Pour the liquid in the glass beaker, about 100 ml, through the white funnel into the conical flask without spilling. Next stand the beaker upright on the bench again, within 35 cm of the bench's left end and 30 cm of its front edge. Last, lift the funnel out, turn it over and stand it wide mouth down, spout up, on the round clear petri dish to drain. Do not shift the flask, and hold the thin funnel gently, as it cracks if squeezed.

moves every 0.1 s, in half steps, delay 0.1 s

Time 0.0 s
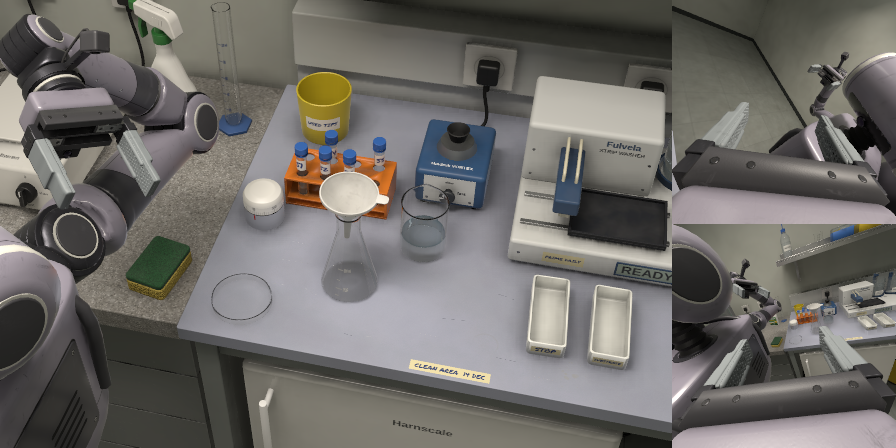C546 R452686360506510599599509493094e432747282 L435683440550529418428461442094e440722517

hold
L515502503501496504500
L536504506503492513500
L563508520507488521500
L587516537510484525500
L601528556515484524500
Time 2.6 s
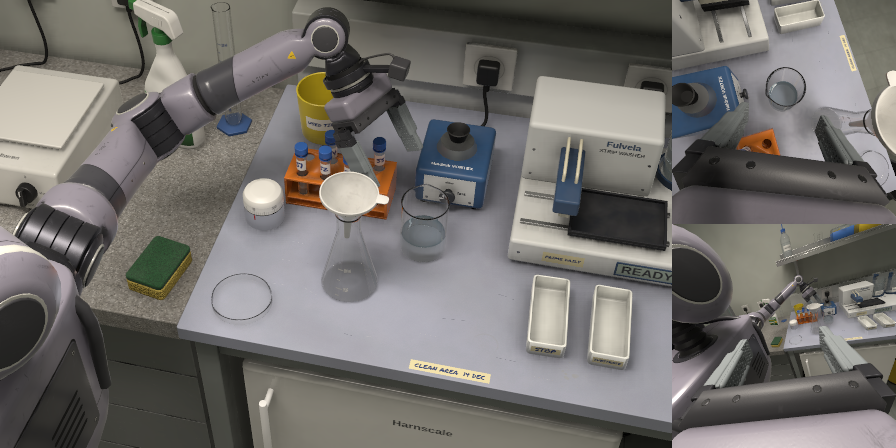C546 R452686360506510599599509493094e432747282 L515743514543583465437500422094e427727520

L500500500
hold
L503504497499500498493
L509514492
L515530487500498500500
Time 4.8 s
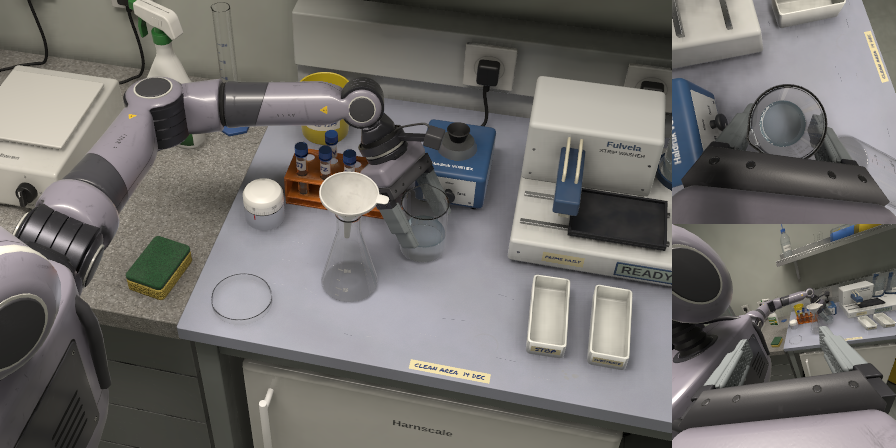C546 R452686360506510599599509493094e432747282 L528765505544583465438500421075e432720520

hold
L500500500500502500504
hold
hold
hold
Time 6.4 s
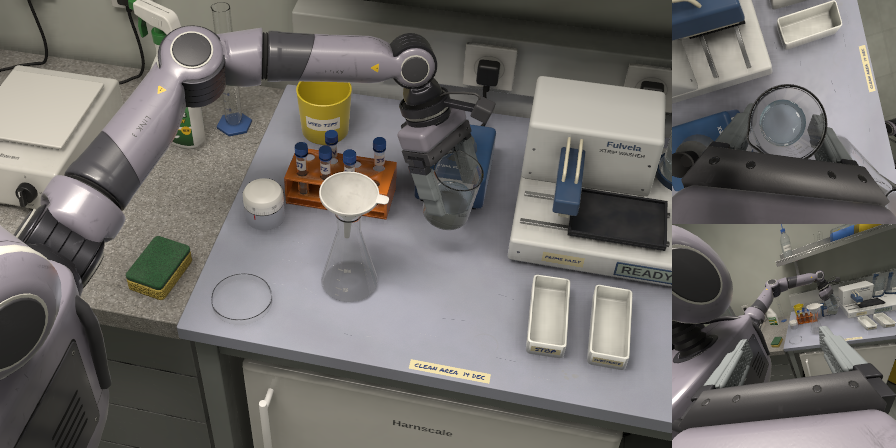C546 R452686360506510599599509493094e432747282 L537746505528593477434501425074e449692510

L465436524530506514500
L442440530528504500500
L436454527520502489500e417498550
L446470519511500485500e422526554
L455480514507500484500
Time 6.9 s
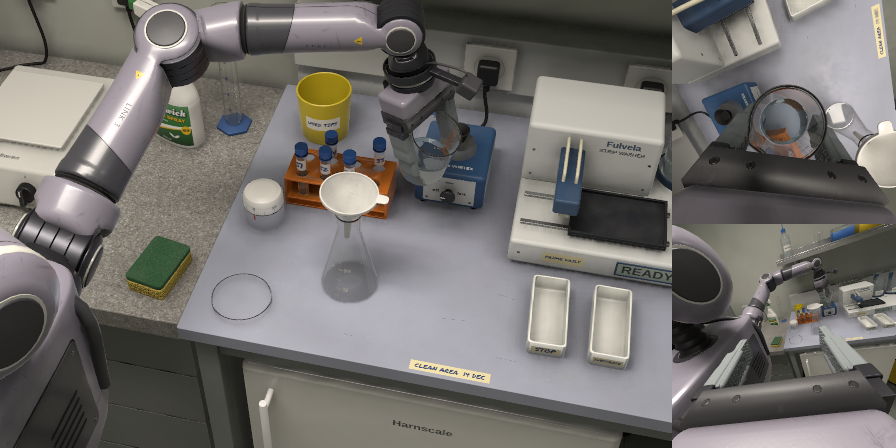C546 R452686360506510599599509493094e432747282 L526732511524597498431515429074e444683509

L456482513506500485500
L458482509507500486500
L464484507508500488500e457536523
L467484504508500488500e452510514
L467484504507502489500e444482505
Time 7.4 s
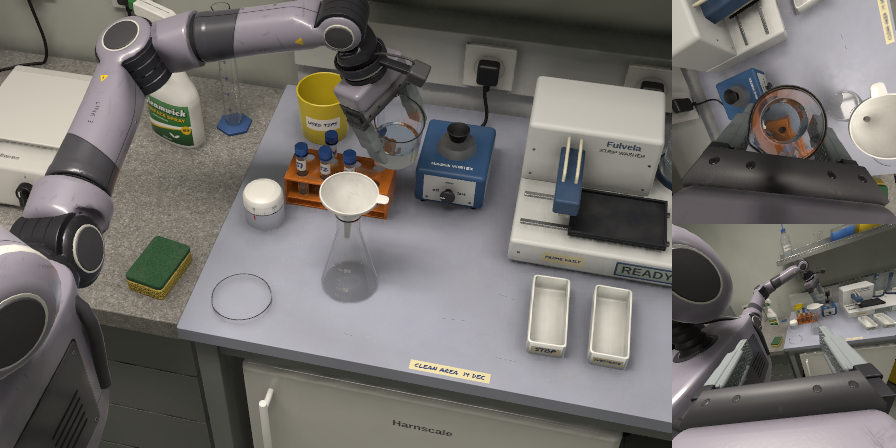C546 R452686360506510599599509493094e432747282 L515727513537593505434530431074e425694520

L460478505511502488500e435462497
L447470502523500487500e421452490
L443464497533500486500e420452485
L454468494534502490500
L472478492526502497500
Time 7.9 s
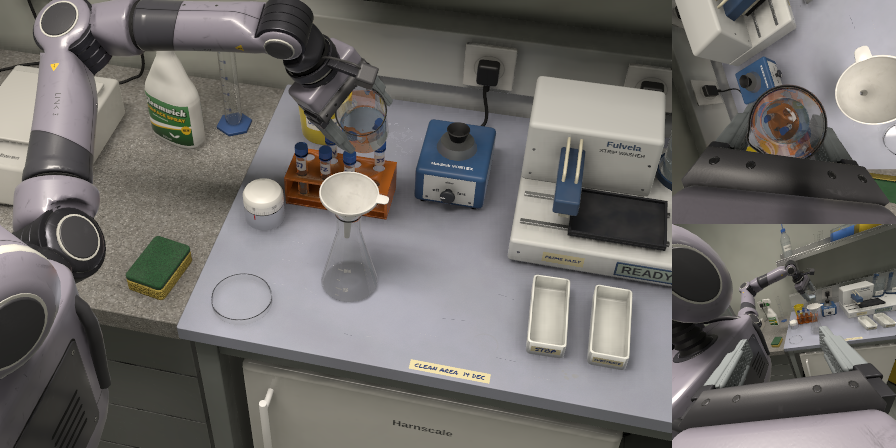C546 R452686360506510599599509493094e432747282 L504721514547586521438549439074e410686518

L491490495513500500500
L499496498
hold
hold
hold
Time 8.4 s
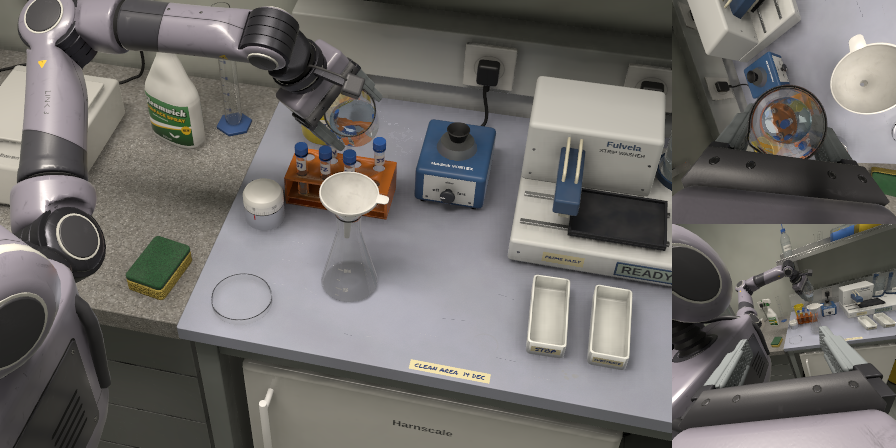C546 R452686360506510599599509493094e431747282 L502719513548583528438554443074e406682516

hold
hold
hold
L499498493510500500500
L500498487520500499500
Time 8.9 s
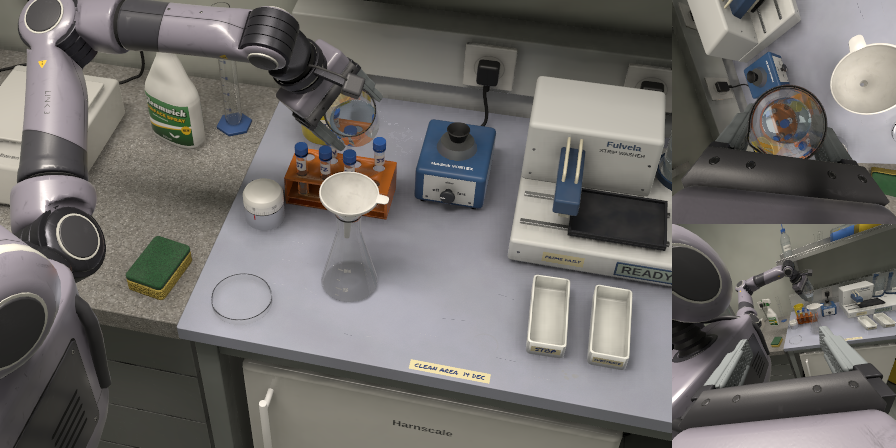C546 R452686360506510599599509493094e431747282 L502719513548583528438555443074e406682516

L500496484526500500500
L500496484526500500500
L501498486523500499500
L500498487522500498500
L500496490517502499500
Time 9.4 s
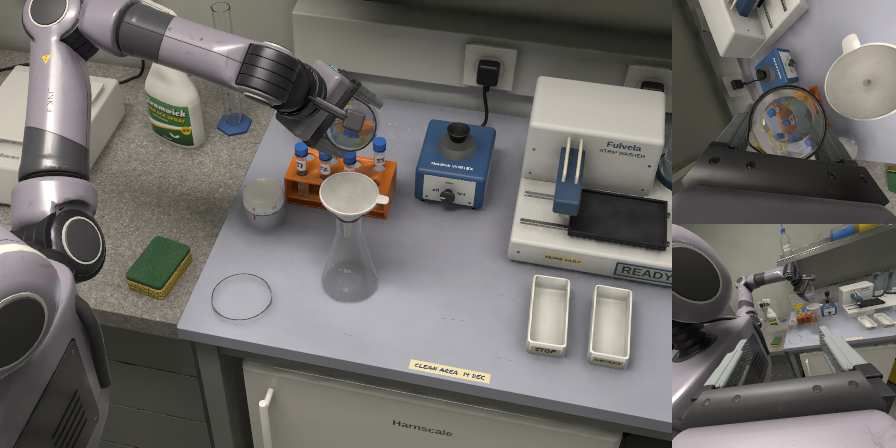C546 R452686360506510599599509493094e431747282 L502719509548575546439566456074e409677514

L499496493513502500500
L500496497512500498500
L499496498512500498500
L500494500511500501500
L500494500510500500500
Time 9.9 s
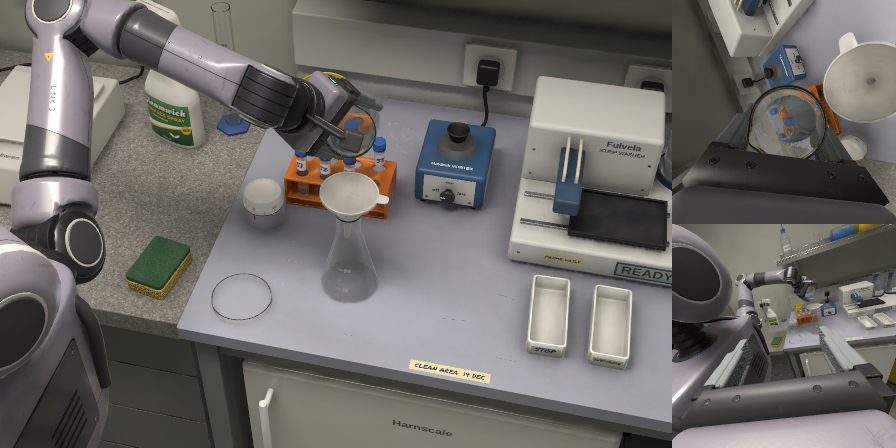C546 R452686360506510599599509493094e431747282 L501718508549568555439571466074e411674512

L502496499509500498500
L499498498507500499500
L499496498508500501500
L499496498508500501500
L499496498507500499500
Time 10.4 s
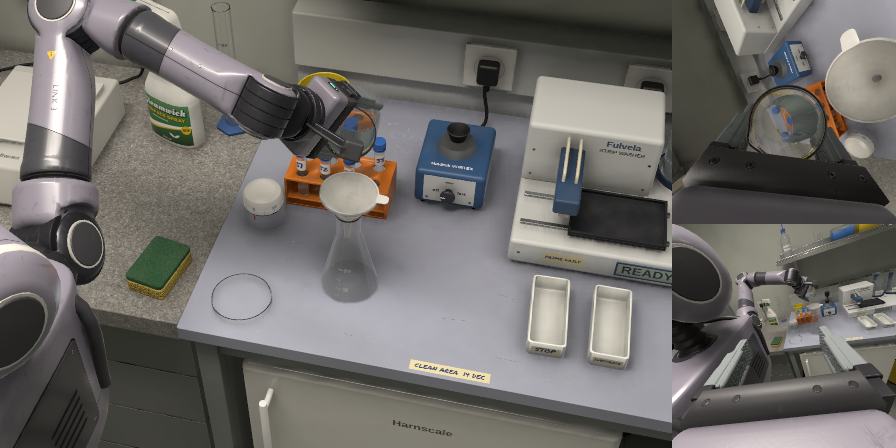C546 R452686360506510599599509493094e431747282 L501717508549564559439574471074e413673511

L502496499507500499500
L500498497507500499500
L500498497507500499500
L500496500507500499500
L500496500507500499500
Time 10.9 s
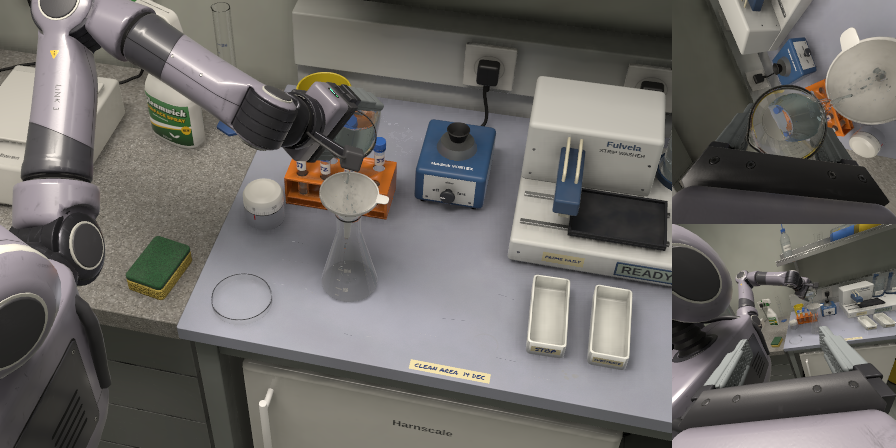C546 R452686360506510599599509493094e431747282 L502717508549560563440576475074e414671510

L499496498507500499500
L499496498507500499500
L499496498507500499500
L500498497507500499500
L500498497508500501500
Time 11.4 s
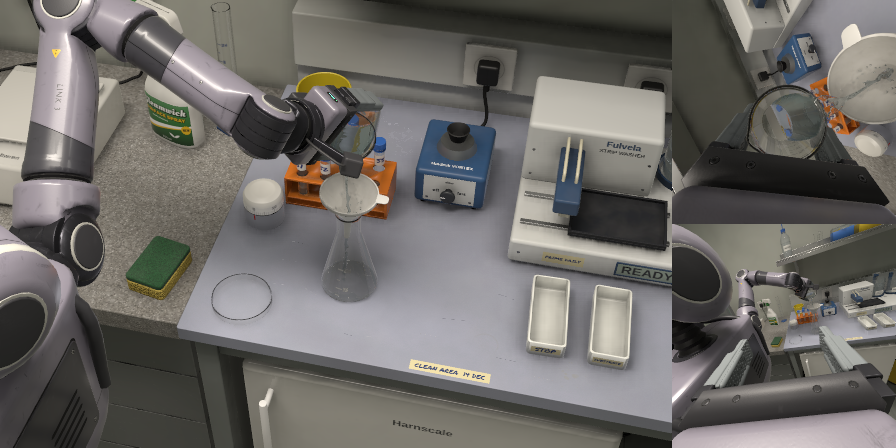C546 R452686360506510599599509493094e431747282 L501716508550555567440577480074e415670509

L499498498508500501500
L499496498507500499500
L500496497507500499500
L500496497507500499500
L500498497507500499500
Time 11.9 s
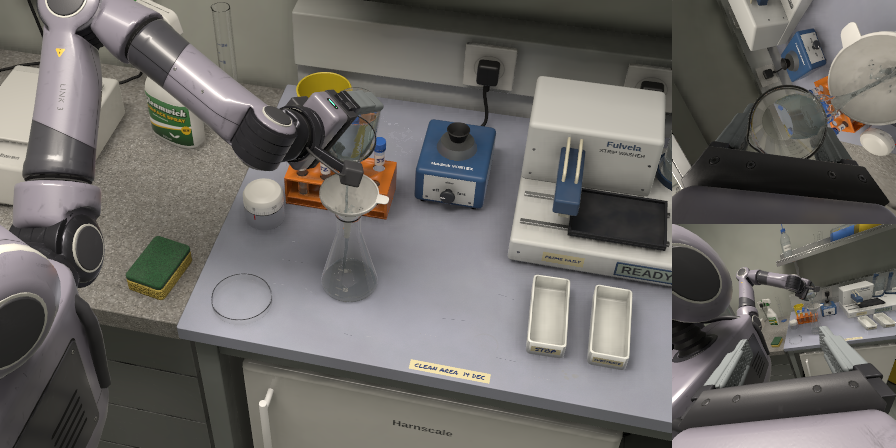C546 R452686360506510599599509493094e431747282 L501716507549551571440579486074e417668508

L500498500507500499500
L500496500507500499500
L500496497507500499500
L499496496508500501500
L500496497508500501500
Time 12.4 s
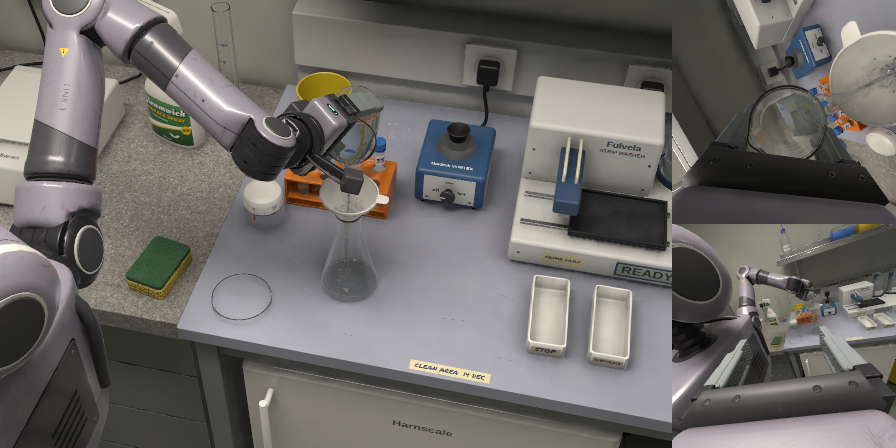C546 R452686360506510599599509493094e431747282 L501715507550546574440580491074e419667507

L499494498507500499500
L499496498507500499500
L500496497507500499500
L500494497508500501500
L500494497510500500500
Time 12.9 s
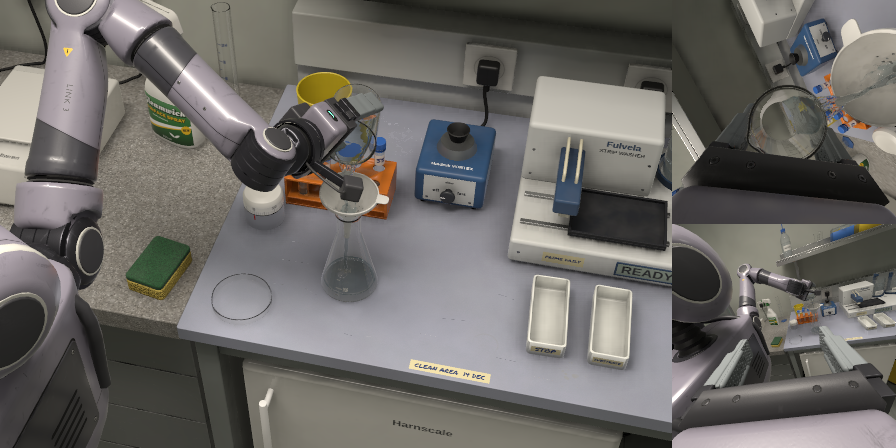C546 R452686360506510599599509493094e431747282 L501714506550541577440580496074e421665505

L499494496512500498500
L501494494512500498500
L502494496510500500500
L500494497510500500500
L499494496513500500500
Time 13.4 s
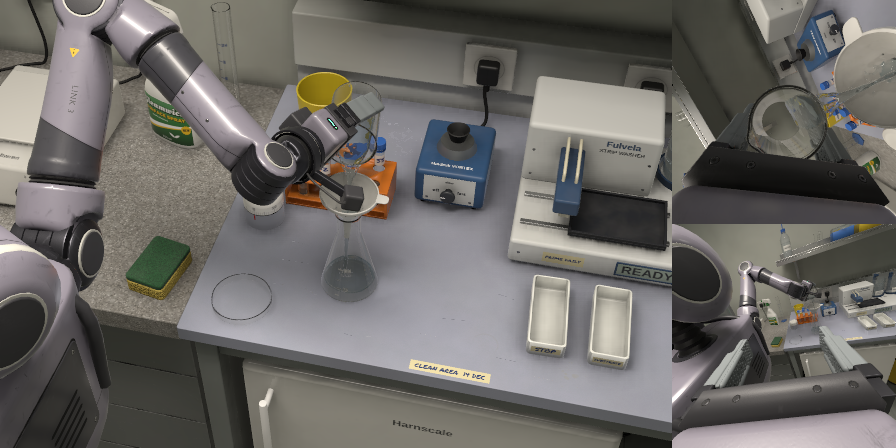C546 R452686360506510599599509493094e431747282 L501712505550533580441581504074e424663503

L499494496513500500500
L501494494513500500500
L501494494514500499500e517502496
L499494496516500500500e518508500
L499494496516500500500e518508500
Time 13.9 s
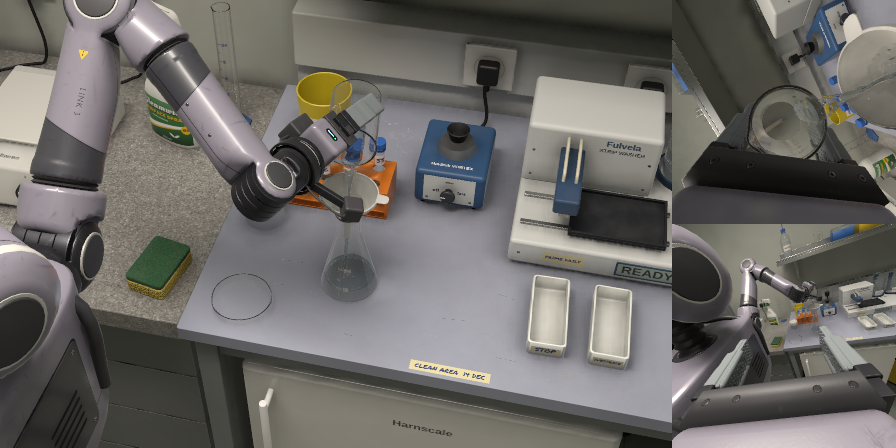C546 R452686360506510599599509493094e431747282 L501711504550522584441580514074e428662500

L499494493516500500500
L499494493514500499500
hold
hold
L500500500
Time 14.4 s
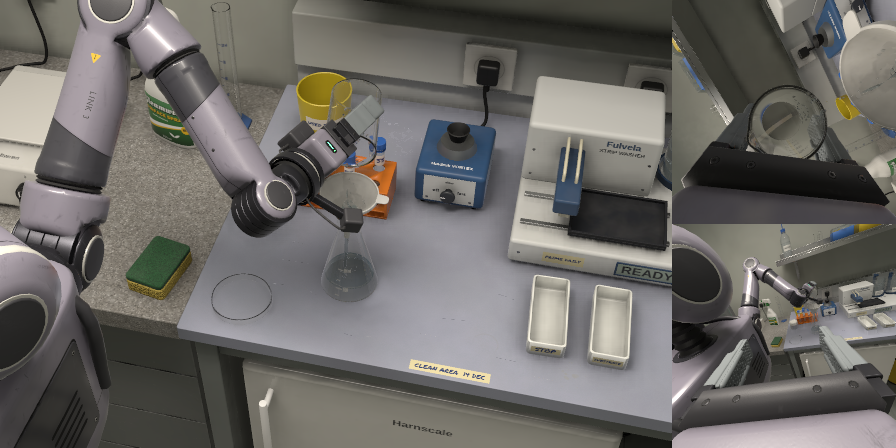C546 R452686360506510599599509493094e432747282 L501710503550513586442578522074e432662498

hold
hold
L501506507486500501500
L499514514470500501500
L498522520452498501500
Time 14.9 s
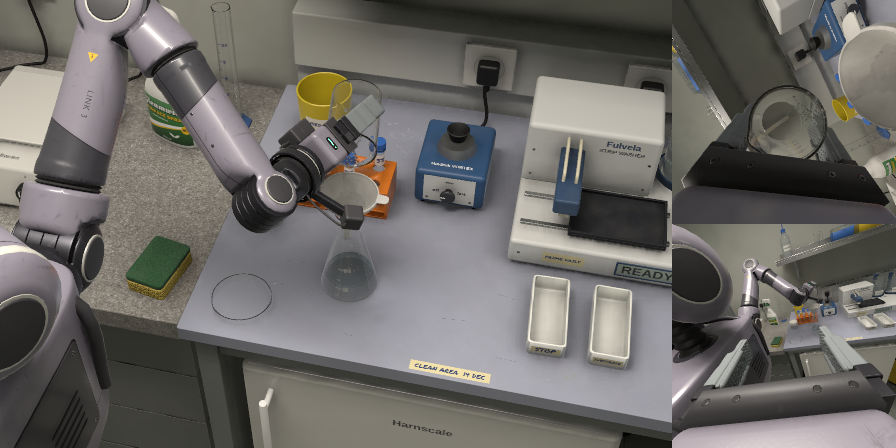C546 R452686360506510599599509493094e432747282 L501711504550519585441579517074e431662500

L499528521437500503500
L499528521427500503500
L500526518424500503500
L502524519424500503500
L508526519424500503500
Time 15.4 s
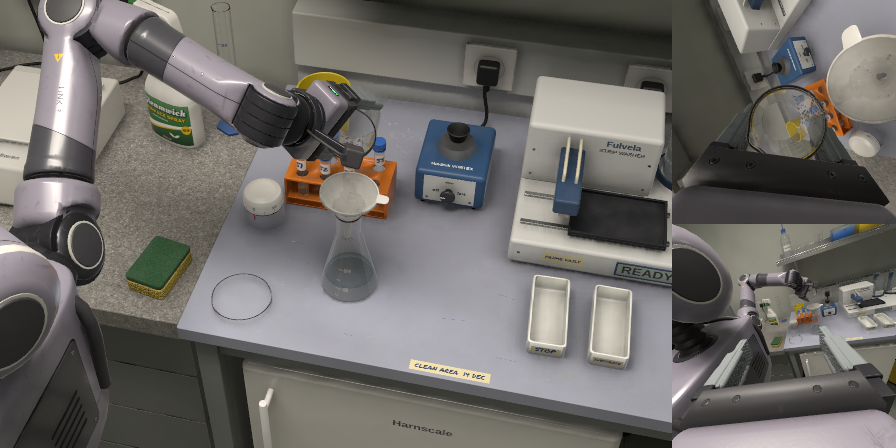C546 R452686360506510599599509493094e432747282 L502718509549565558439573469074e415676513

L516530523424500503500
L525534524426500502500
L540544517427500503500
L553554505430502503500
L566564489441506504500
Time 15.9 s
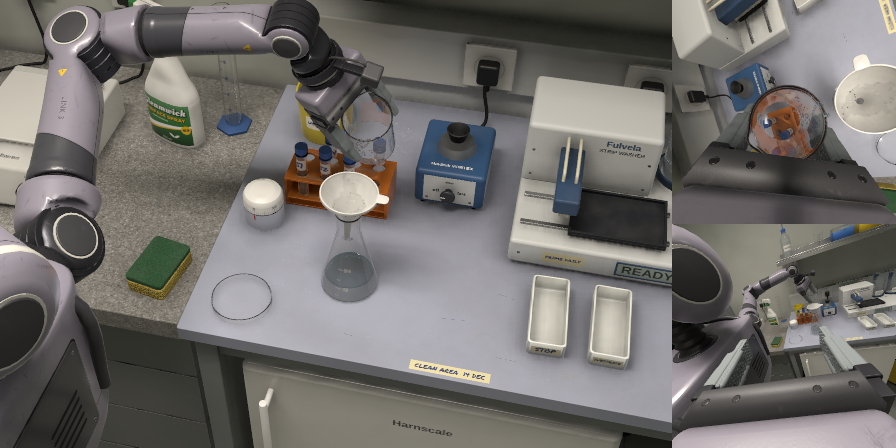C546 R452686360506510599599509493094e431747282 L509727513546589503437535431074e412691520

L572570477454508504500
L573572469464508504500
L569572467468508503500
L549578468476506502500
L528584471483504501500
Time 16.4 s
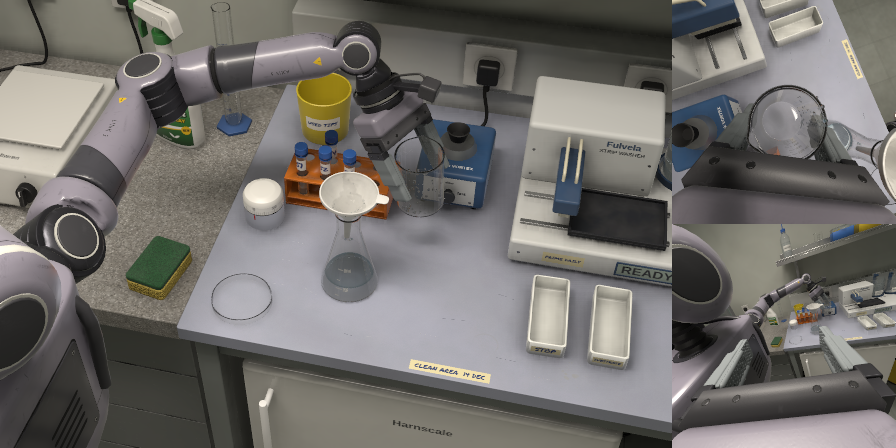C546 R452686360506510599599509493094e432747282 L527745506542584465431505428074e431710521

L505580481492502499500
L490570485
L486548493
L492530496
L497516500
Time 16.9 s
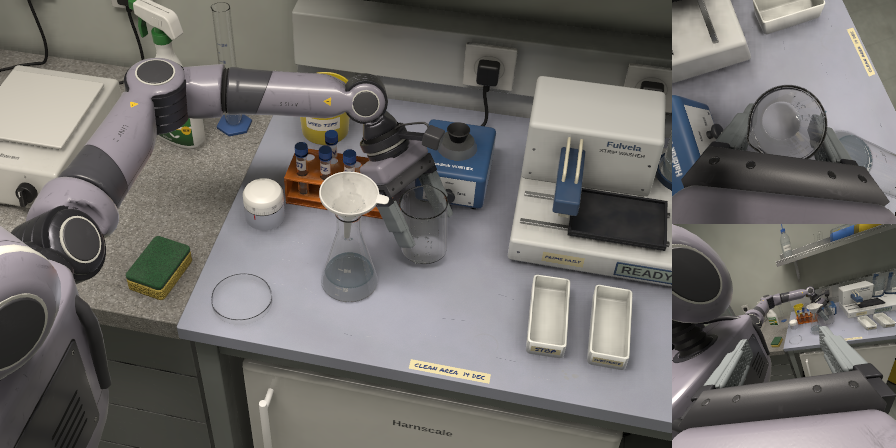C546 R452686360506510599599509493094e432747282 L527763502541582460430501429074e433712520

L499512498500500500514
hold
hold
hold
hold
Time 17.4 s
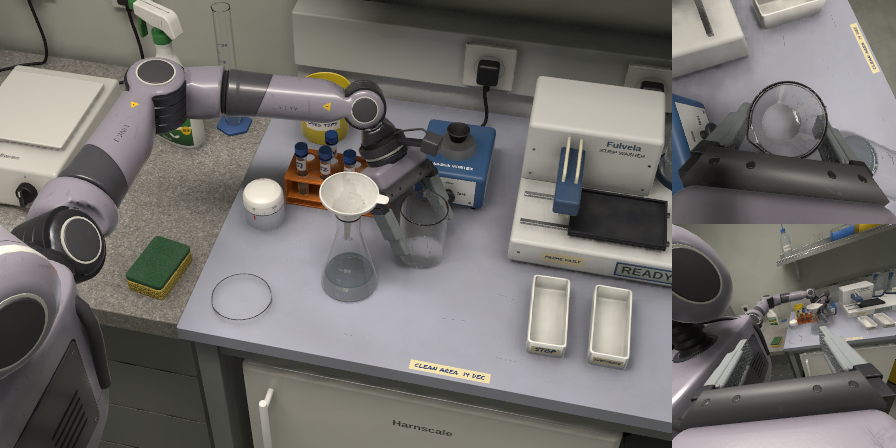C546 R452686360506510599599509493094e432747282 L527765501541582460430501429088e433712520

hold
L489482512
L477462522
L462438536
L453422541494498502500
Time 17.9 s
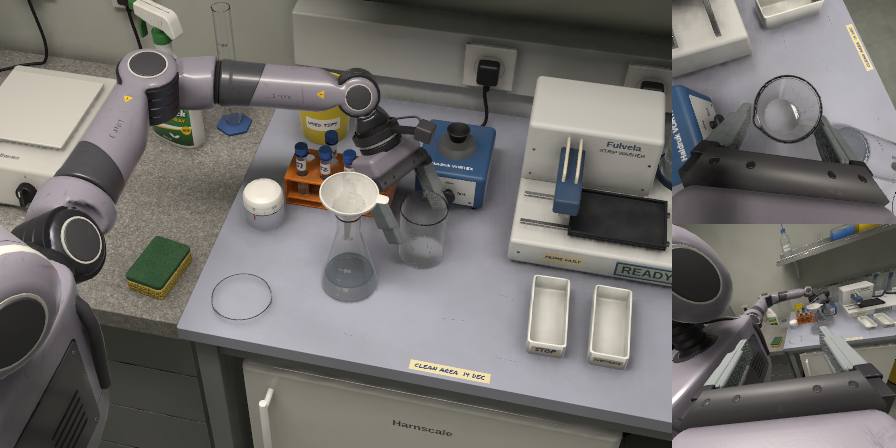C546 R452686360506510599599509493094e432747282 L524760504541582460430501429088e430709521

L451408538477490506500
L450404528456480510500
L453398521436470517500
L455394514424464521500
L456394510419460525500
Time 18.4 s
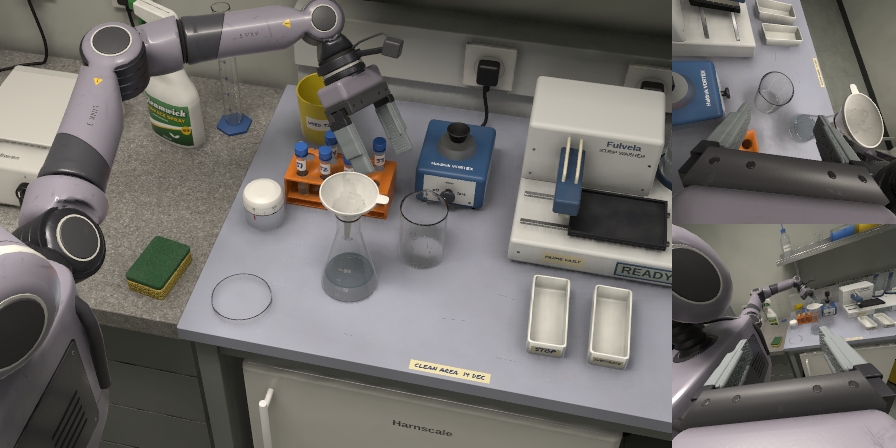C546 R452686360506510599599509493094e432747282 L510732513543564437448461424088e419698521

L454400507418460529500
L453410503421462537500
L453424497425464544500
L454440489427466550500
L455456483428468554500
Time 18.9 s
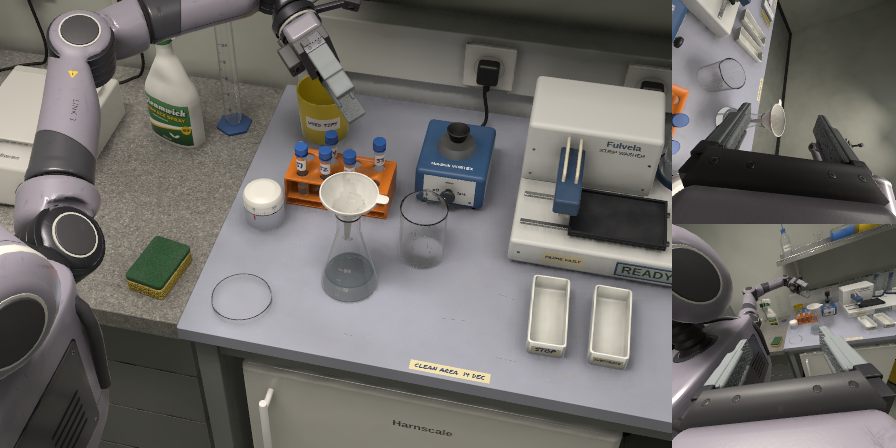C546 R452686360506510599599509493094e432747282 L499712514551533421489411456088e410693520

L458472478429470556500
L461486475428468554500
L465500470428464554500
L468516467428462551496
L474534462427462547500
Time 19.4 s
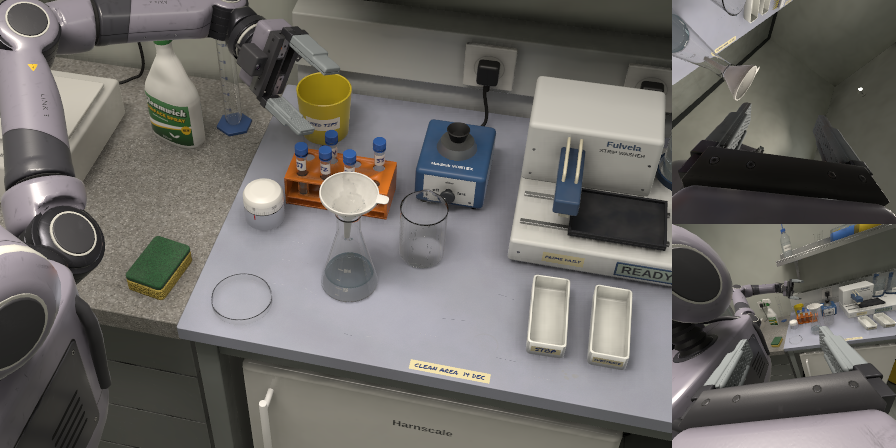C546 R452686360506510599599509493094e432747282 L489707508565510425540412523088e394684515

L478550461425462541488
L485568460426460536500
L490580459425458531493
L492586460429460527500
L495582465437464521497e479546509
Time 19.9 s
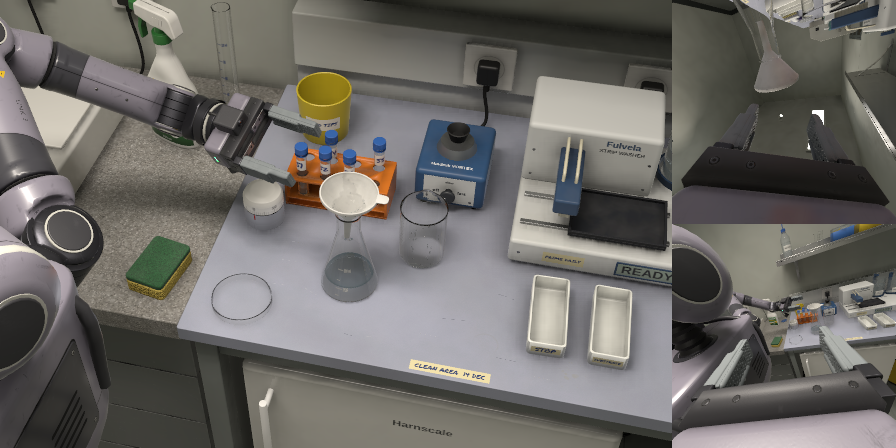C546 R452686360506510599599509493094e432747282 L484723498588492453542467584069e380684509

L497566474453472515500e488542510
L498546481469482513500e492532506
L498524491485492507500
hold
L500500500500500500500
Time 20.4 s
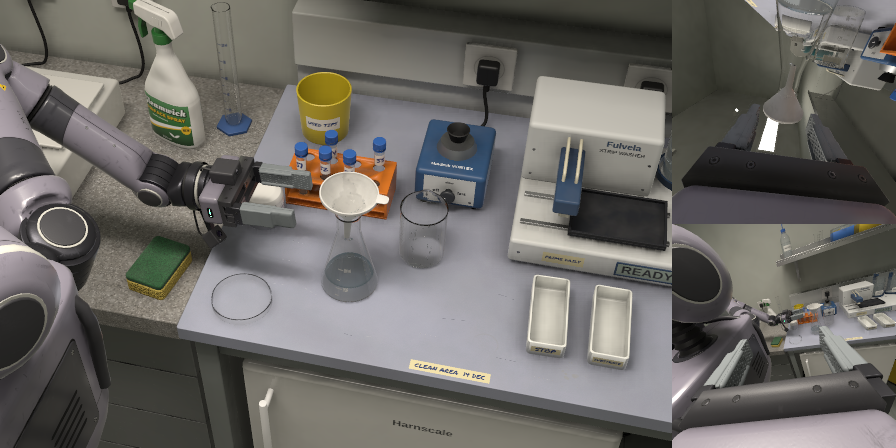C546 R452686360506510599599509493094e431747282 L483736492596491473527500596066e376694511

hold
L503500500500500500497
L522506498500500500496
L542512494
L559514490
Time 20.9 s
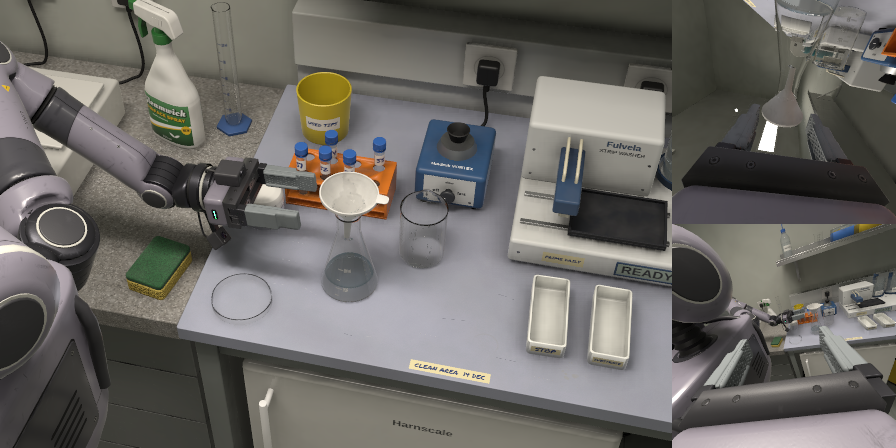C546 R452686360506510599599509493094e431747282 L486737492596491473528500596066e377695512

L568512488500500500497
L565510485
L555506485500498500497
L541504490
L528500493500500500497
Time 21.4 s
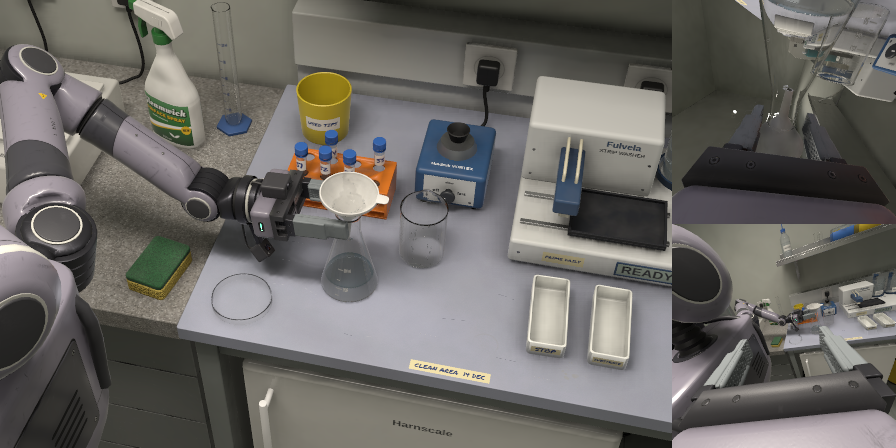C546 R452686360506510599599509493094e431747282 L502739488596491473527500596057e389705519

L515492496
L504482499500500500497
L500472500
L500468500500500500497
L500472500
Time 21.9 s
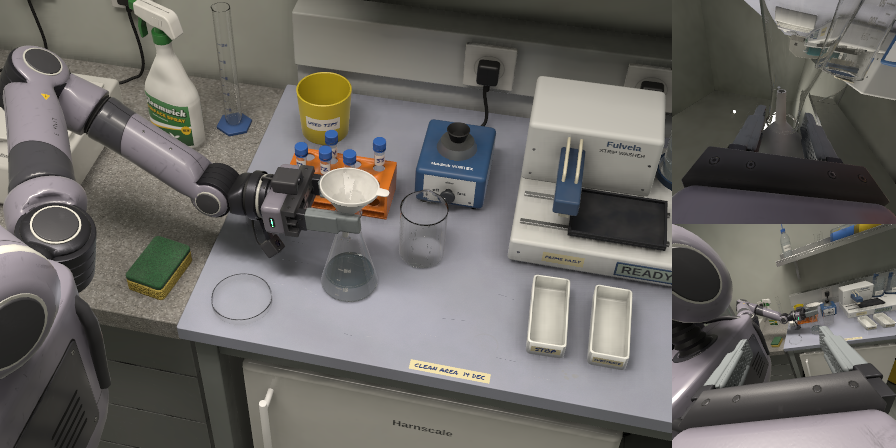C546 R452686360506510599599509493094e431747282 L505734487596491472528500596048e390706520

L500480500500500500497
hold
L500496500500500500497
hold
L500500500500500500497
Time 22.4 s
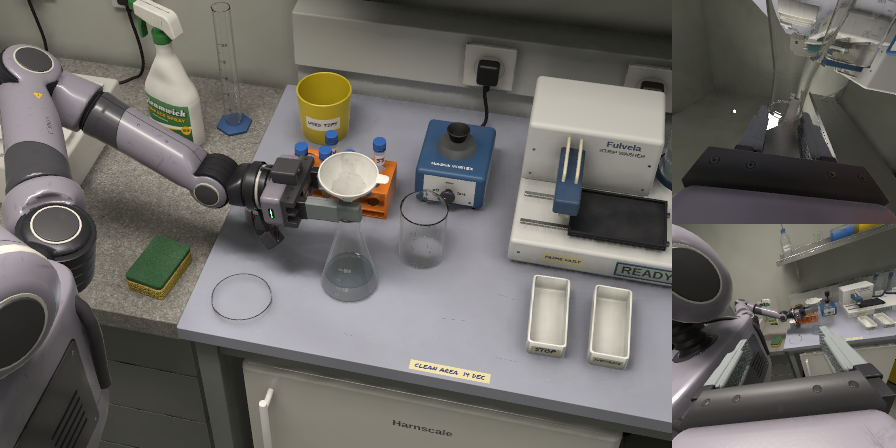C546 R452686360506510599599509493094e431747282 L505732487596491472528500596042e389705519

hold
L500502500500500500497
L500500500e497506500
L500500500500500500497
hold
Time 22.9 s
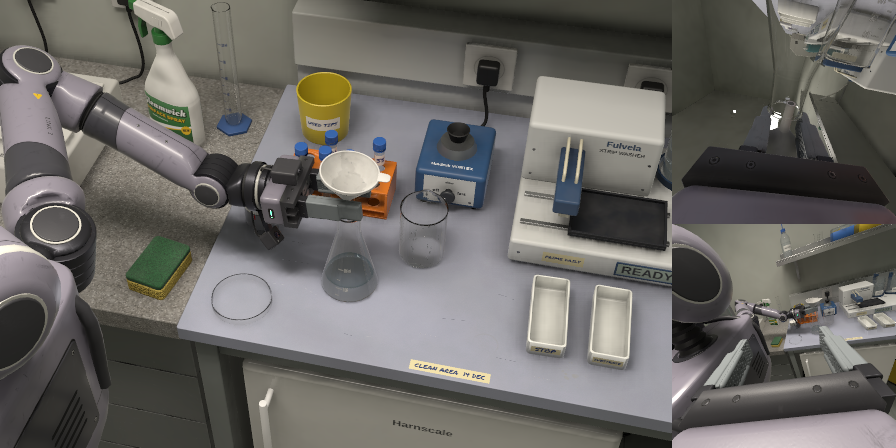C546 R452686360506510599599509493094e431747282 L505732487596491472528500596033e389706519

L500500500500500500497
hold
L500500500500500500497
hold
L500500500500500500497
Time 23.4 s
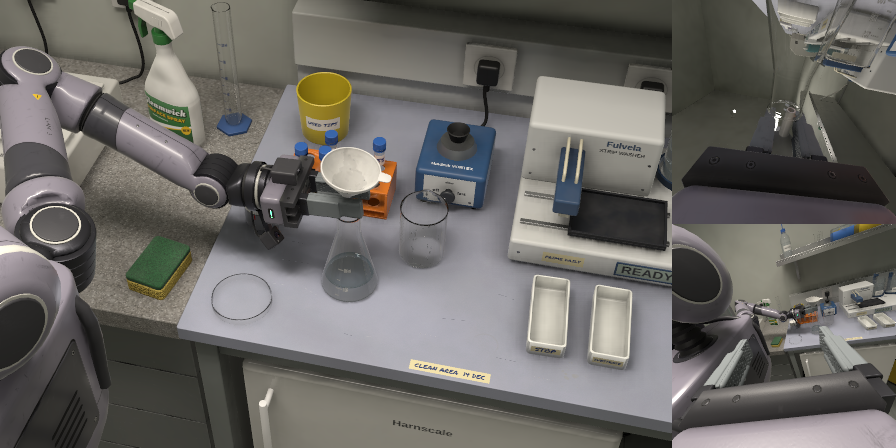C546 R452686360506510599599509493094e432747282 L505732487596491472528500596027e388706519

hold
L500500500500500500497
hold
L500500500500500500497
hold
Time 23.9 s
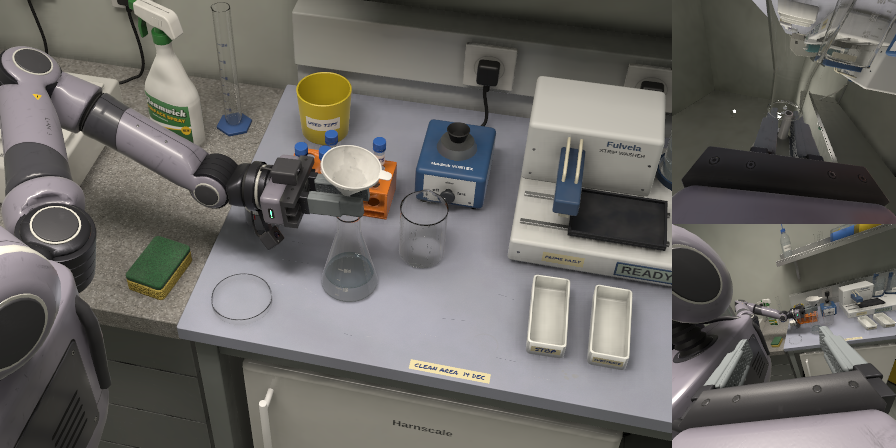C546 R452686360506510599599509493094e432747282 L505732487596491472528500596018e388706519

L500500500500500500497
hold
hold
hold
hold
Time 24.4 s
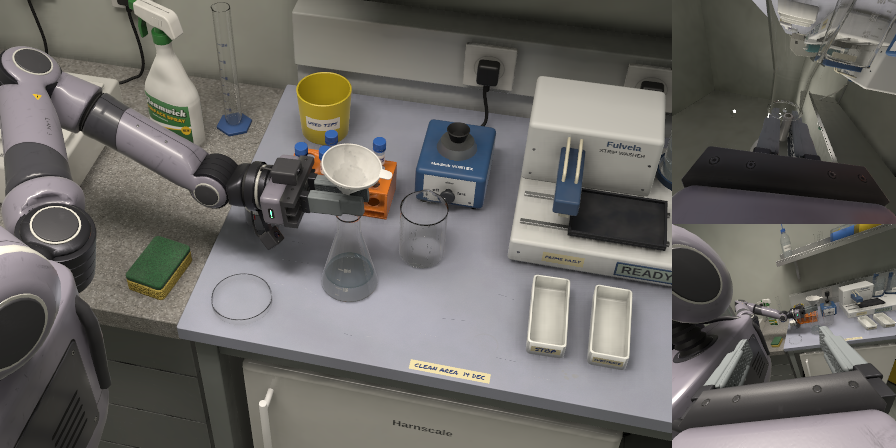C546 R452686360506510599599509493094e432747282 L505732487596491472528500596017e388706519

hold
hold
hold
hold
hold
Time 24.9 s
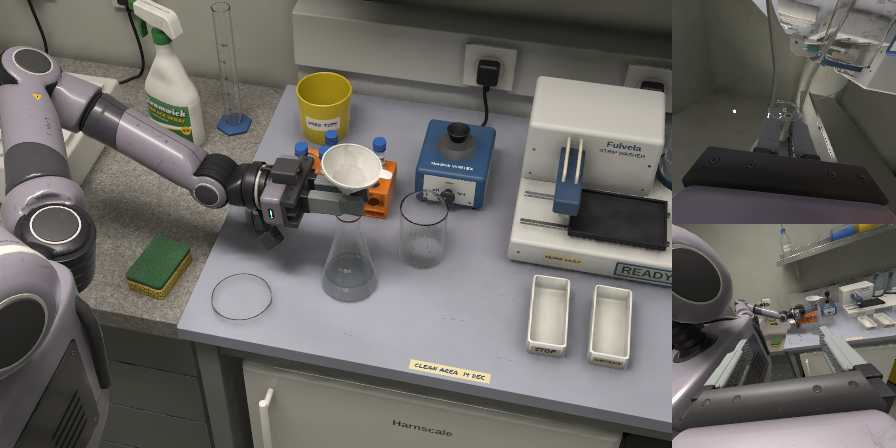C546 R452686360506510599599509493094e432747282 L505732487596491472528500596017e388706519

hold
hold
hold
hold
hold
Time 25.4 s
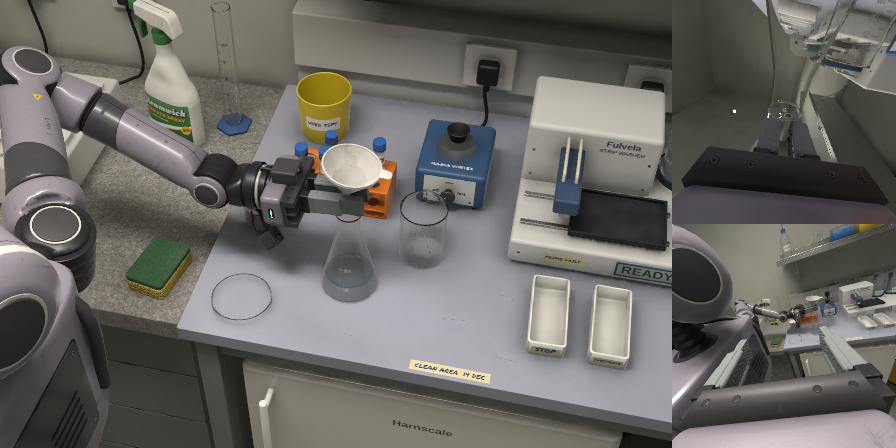C546 R452686360506510599599509493094e432747282 L505732487596491472528500596017e388706519

hold
hold
hold
hold
hold
